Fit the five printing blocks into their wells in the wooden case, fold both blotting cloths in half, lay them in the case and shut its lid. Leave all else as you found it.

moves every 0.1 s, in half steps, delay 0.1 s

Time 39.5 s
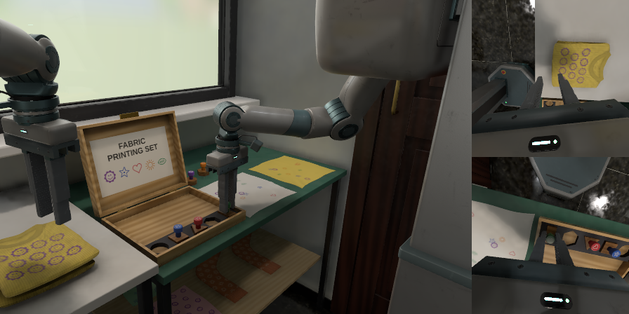C519 R497620472500600500441500419022e579557496 L423581386500600500413500549040e430486305

R502498499
hold
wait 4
R503498501500500500511
hold
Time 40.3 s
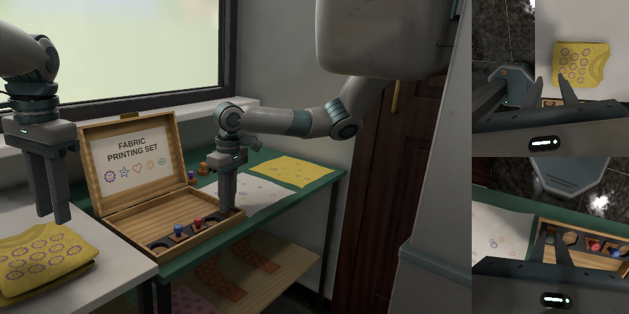C519 R497620472500600500441500419022e579557496 L423581386500600500413500549040e430486305

hold
R502498499
R502492499
R502476499
R501452504501500502503
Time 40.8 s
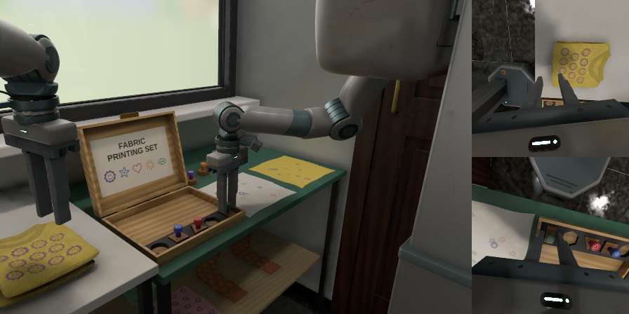C519 R497620472500600500441500419033e579557496 L423581386500600500413500549040e430486305

R500424522
R494408545503502503511
R487420582504504505500
R482446610504504505510
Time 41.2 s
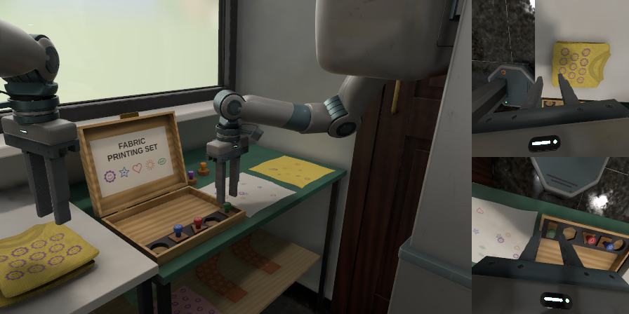C519 R497609476499600501440500420046e578554501 L423581385500600500413500549040e430486305

R476470633505504507500
R475488642505504507504
R468494645505504507500
R466498646507504506500
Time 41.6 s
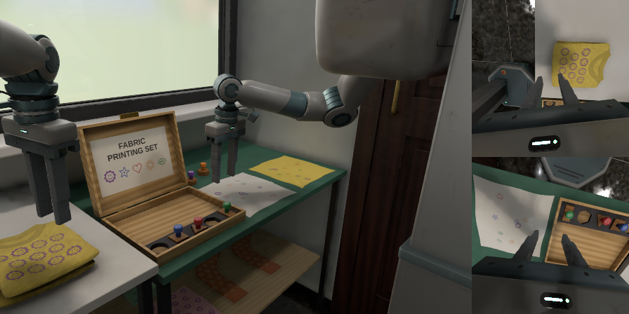C519 R493604496496600503439500421060e578548510 L423581386500600500413500549040e430486305

R461498644507504506500e484456547
R459500644507504508500
R456500643507504508500
R454502642505504509500
